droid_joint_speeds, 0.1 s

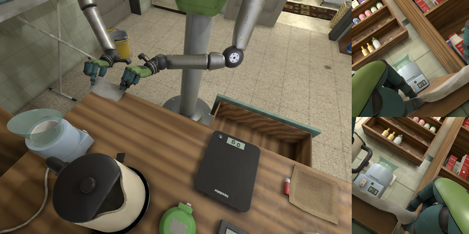R joints 55 60 -118 93 105 79 -25, 536 -335 865, 90 12 -41, 41 3 91, 0, tips 14 37 124, 17 55 125, 7 45 70, -10 40 61, -22 40 56. L joints 31 2 -81 79 -69 -57 101, 524 -191 878, 80 -30 -52, -49 19 -85, 0, tips 14 -40 125, 16 -54 126, 6 -45 63, -10 -43 56, -22 -42 51. Camera 911 172 1388, -53 -16 -83, -33 94 2

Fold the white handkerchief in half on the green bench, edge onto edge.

[-0.04, -0.03, 0.00, -0.08, -0.02, 0.02, 0.05, 0.75, 0.002, -0.055, -0.002, -0.004, 0.051, 0.006, 0.000, 0.000, 0.000, 0.000, 0.000, 0.000, -0.004, 0.002, 0.016, -0.01, -0.02, -0.10, -0.18, -0.38, -0.11, 0.39, 1.00, 0.000, 0.000, 0.000, 0.000, 0.000, 0.000, 0.000, 0.000, 0.000, 0.000, 0.000, 0.000, 0.000, 0.000, 0.000]
